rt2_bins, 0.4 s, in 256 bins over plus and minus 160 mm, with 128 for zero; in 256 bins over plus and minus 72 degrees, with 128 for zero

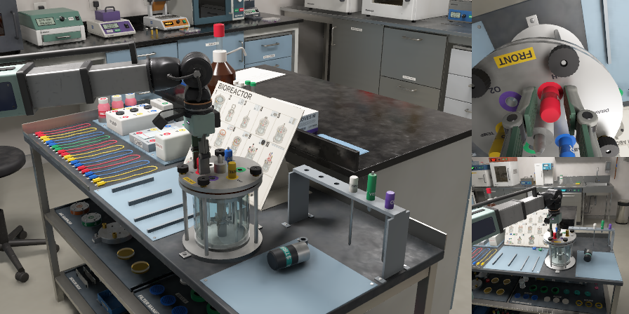R 625 -348 993, 0 -1 -100, 22 97 0, 29. Base. Camera -18 -1361 1501, 55 75 -38, 80 -60 -2

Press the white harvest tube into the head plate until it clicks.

0 129 127 155 128 128 128 179 128 128 128
